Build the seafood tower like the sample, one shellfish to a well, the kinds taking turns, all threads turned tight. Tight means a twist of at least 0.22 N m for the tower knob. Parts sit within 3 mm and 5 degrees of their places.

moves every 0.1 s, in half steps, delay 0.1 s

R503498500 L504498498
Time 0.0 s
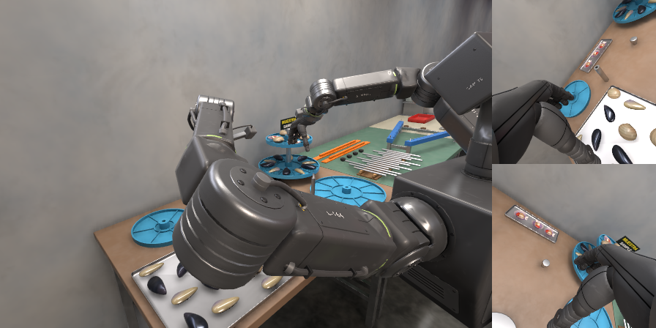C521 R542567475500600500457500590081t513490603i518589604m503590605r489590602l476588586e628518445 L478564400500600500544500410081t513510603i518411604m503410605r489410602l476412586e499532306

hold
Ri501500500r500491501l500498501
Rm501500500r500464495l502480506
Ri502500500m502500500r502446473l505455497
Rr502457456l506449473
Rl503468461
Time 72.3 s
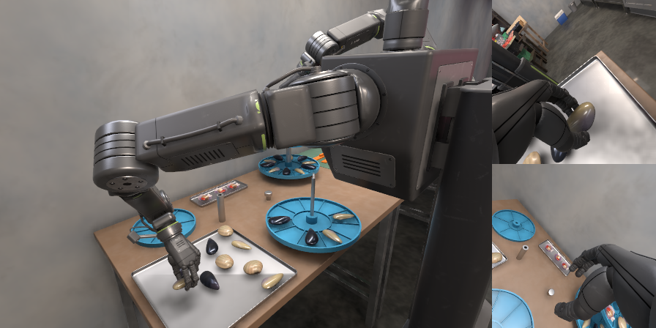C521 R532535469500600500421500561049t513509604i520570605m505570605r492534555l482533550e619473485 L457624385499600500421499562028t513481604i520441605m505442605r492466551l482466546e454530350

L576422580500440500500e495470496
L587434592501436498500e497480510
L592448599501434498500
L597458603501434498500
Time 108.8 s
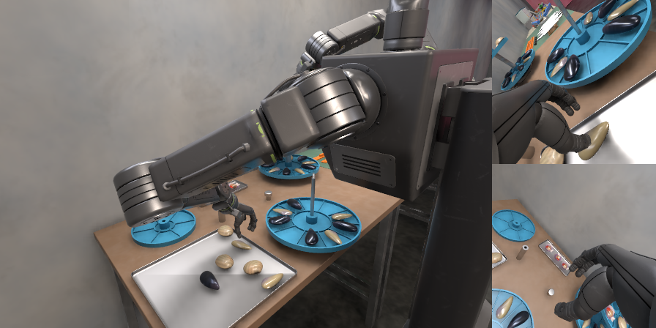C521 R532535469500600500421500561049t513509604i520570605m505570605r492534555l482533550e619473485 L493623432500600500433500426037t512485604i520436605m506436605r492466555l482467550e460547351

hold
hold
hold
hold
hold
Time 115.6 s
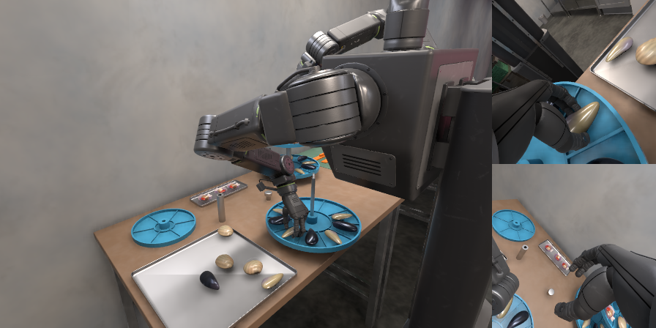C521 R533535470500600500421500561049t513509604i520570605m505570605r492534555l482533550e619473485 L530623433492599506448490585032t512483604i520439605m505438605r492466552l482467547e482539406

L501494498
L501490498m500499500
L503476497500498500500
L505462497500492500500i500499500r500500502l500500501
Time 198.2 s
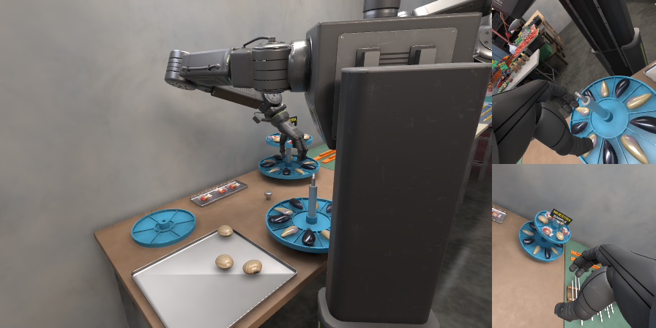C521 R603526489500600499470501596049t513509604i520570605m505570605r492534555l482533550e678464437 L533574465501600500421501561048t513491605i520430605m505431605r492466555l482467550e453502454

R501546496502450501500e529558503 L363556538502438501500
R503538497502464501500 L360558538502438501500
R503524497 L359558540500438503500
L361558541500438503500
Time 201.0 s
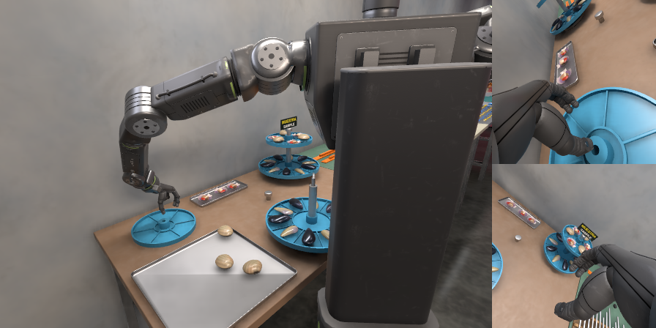C521 R602535489500600500440500580049t513509604i520570605m505570605r492534555l482533550e683475438 L423620467501600500453501412048t513491605i520430605m505430605r492466555l482467550e442524408

hold
hold
L501500498
hold
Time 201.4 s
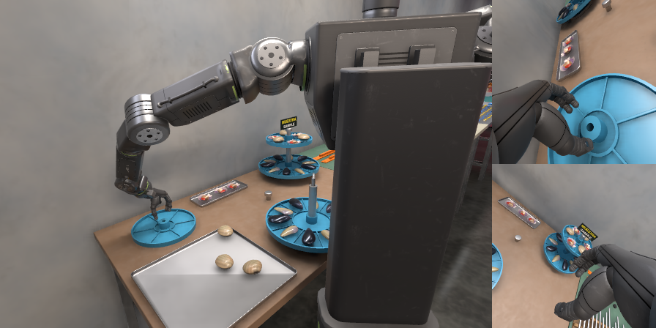C521 R603535489500600500440500580049t513509604i520570605m505570605r492534555l482533550e683475438 L418622464500600500459500409048t513491605i520430605m505430605r492466555l482467550e443527406

hold
R496516492500498500500t500501500i500499500m500499500
R490536490500494500500
R480566484500490500500
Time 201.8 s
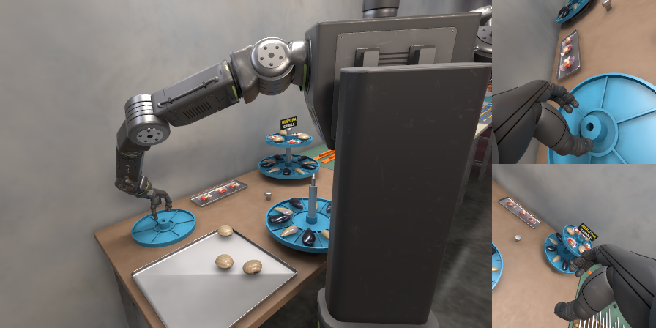C521 R602536489500600500440500580048t513509604i520570605m505570605r492534555l482533550e683475438 L418622464500600500459500409048t513491605i520430605m505430605r492466555l482467550e443527406

R472590480500486500500
R463610475500482500500
R459622471500480500500e472560565
R457628470500478500500e474582564
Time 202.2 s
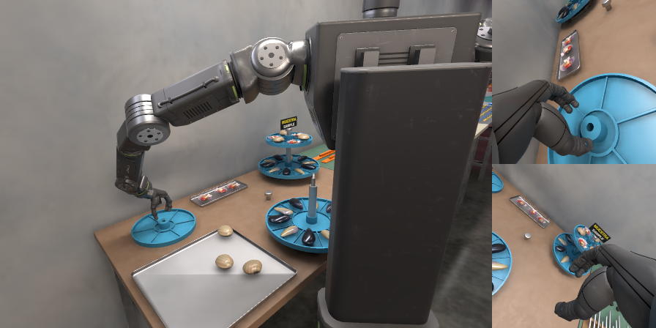C521 R598550486500600500434500575047t513509604i520569605m505569605r492534555l482533550e681480444 L418622464500600500459500409048t513491605i520430605m505430605r492466555l482467550e443527406

R456630469502478501500e472600560
R457632467502478501500e474614551
R456630469502478501500e473626540
R458632469500478500500e470628530
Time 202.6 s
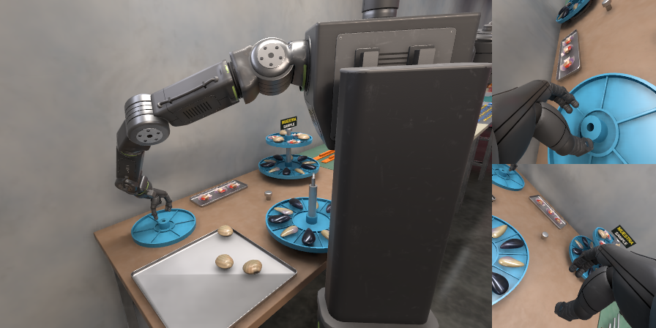C521 R591570482500600500426500567047t513509604i520569605m505569605r492534555l482533550e677493454 L418622464500600500459500409048t513491605i520430605m505430605r492466555l482467550e443527406

R457632470500480500500e469632519
R457632470500480500500e466628511
R457632470502480501500e464628499
R460624473502480501500e462618492
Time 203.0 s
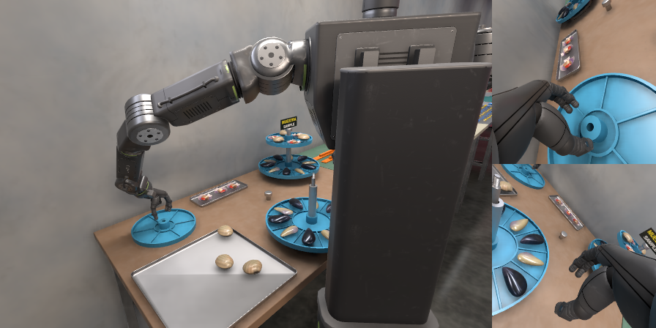C521 R584591478501600500419501558047t513509604i520569605m505569605r492534555l482533550e672513458 L418622464500600500459500409048t513491605i520430605m505430605r492466555l482467550e443527406

R463614475502482501500e466608485
R471596479502486501500e467586486
R478574482502490501500e472562490
R486548489500494500500e481538495
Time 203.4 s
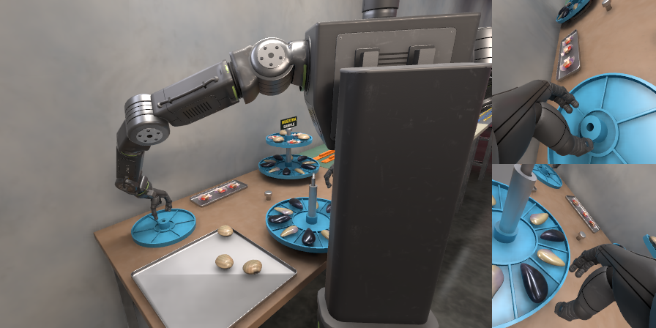C521 R578608474500600500414500550047t513509604i520569605m505569605r492534555l482533550e666530457 L418622464500600500459500409048t513491605i520430605m505430605r492466555l482467550e443527406

hold
R498510496500498500500
hold
hold
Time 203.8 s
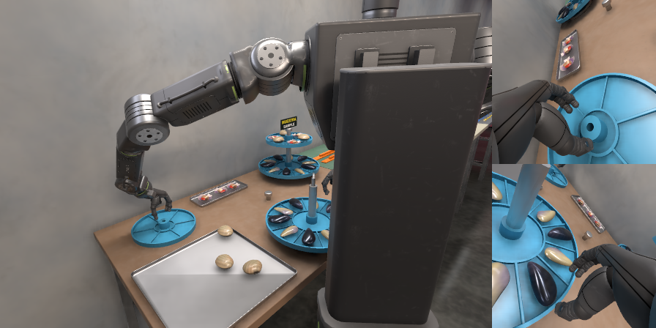C521 R576613473500600500413500548047t513509604i520569605m505569605r492534555l482533550e664535456 L418622464500600500459500409048t513491605i520430605m505430605r492466555l482467550e442527406

hold
R504512498
R504526498
R503538497
R503540497
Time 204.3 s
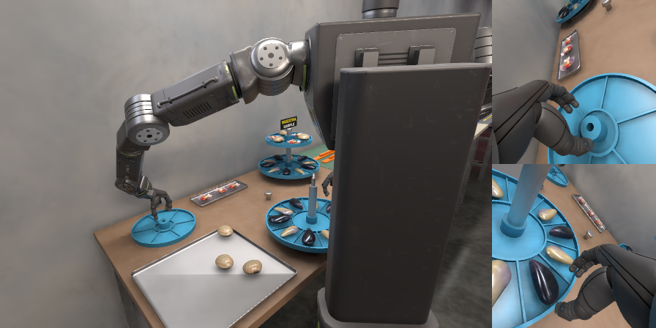C521 R576615473500600500412500548047t513509604i520569605m505569605r492534555l482533550e663536456 L418622464500600500459500409048t513491605i520430605m505430605r492466555l482467550e442527406

R503534497e494530482
R503526497e497528482
R500514497
R498508499
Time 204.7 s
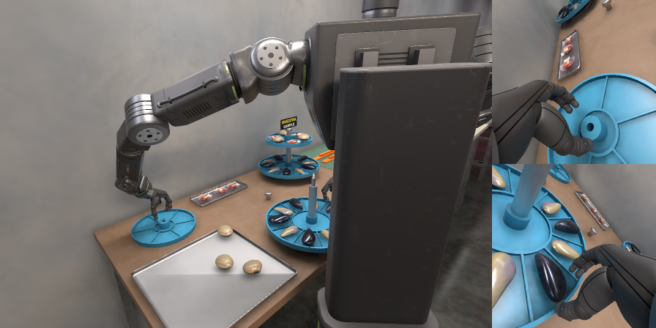C521 R576620473500600500412500548047t513509604i520569605m505569605r492534555l482533550e662540453 L418622464500600500459500409048t513491605i520430605m505430605r492466555l482467550e443527406

R496502499
R494500501
hold
R497498500
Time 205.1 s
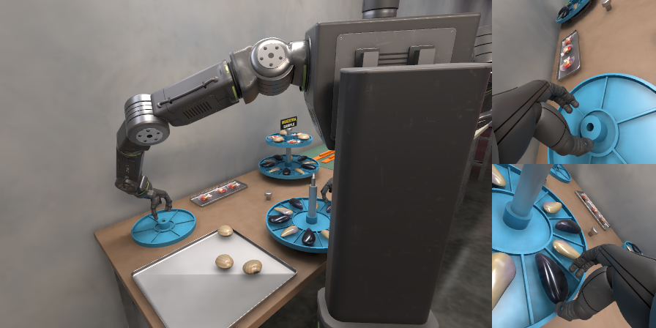C521 R575621473500600500412500548047t513509604i520569605m505569605r492534555l482533550e662541453 L418622464500600500459500409048t513491605i520430605m505430605r492466555l482467550e442527406

hold
hold
R504486498
R507472498
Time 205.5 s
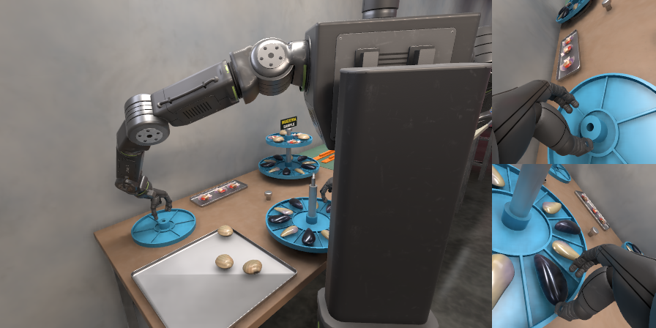C521 R575621473500600500412500548047t513509604i520569605m505569605r492534555l482533550e661541453 L418622464500600500459500409048t513491605i520430605m505430605r492466555l482467550e442527406

R508456496
R508450496
R507458498
hold
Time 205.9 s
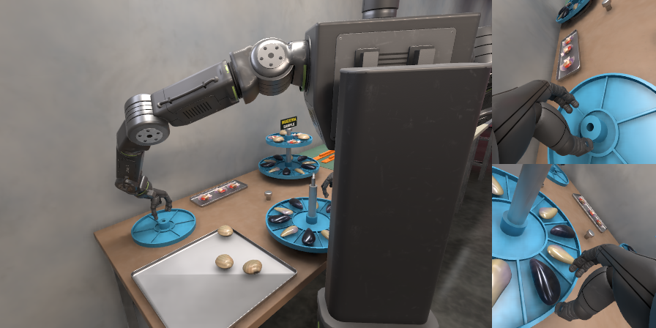C521 R576615473500600500412500548047t513509604i520569605m505569605r492534555l482533550e663539454 L418622464500600500459500409048t513491605i520430605m505430605r492466555l482467550e442527406

hold
hold
hold
R518494497t500499500i500501500m500501500
R541488497
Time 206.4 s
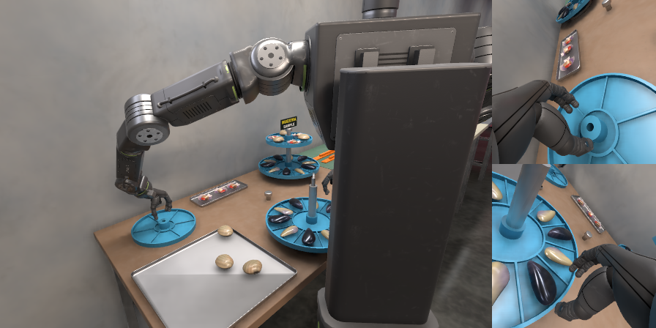C521 R576613473500600500412500548047t513509604i520569605m505569605r492534555l482533550e664537454 L418622464500600500459500409048t513491605i520430605m505430605r492466555l482467550e442527406

R571480499
R594472499
R604468500
R602470498
